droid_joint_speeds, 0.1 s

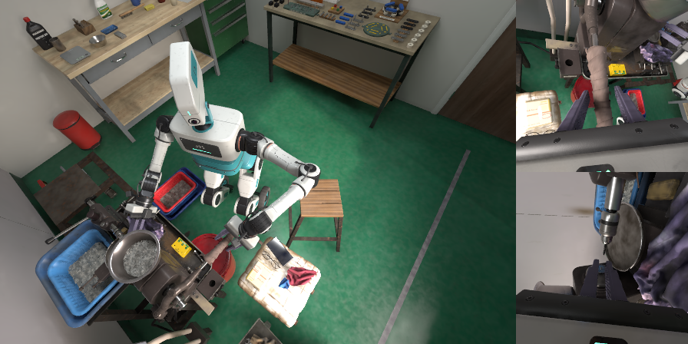R joints 46 13 -34 114 -1 -91 135, 633 -127 223, 91 -1 -40, -40 15 -91, 14. L joints 107 68 -91 94 -57 73 11, 512 255 229, 25 -59 -77, -34 -80 50, 55. Torso joints 200. Base. Camera 673 532 1175, -47 -22 -85, -32 95 -7

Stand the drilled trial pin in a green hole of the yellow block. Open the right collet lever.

[0.01, -0.01, 0.00, -0.09, 0.00, 0.08, -0.01, 0.89, 0.00, 0.00, 0.00, -0.01, 0.00, 0.00, -0.01, 0.57, 0.000, 0.000, 0.000, 0.00]
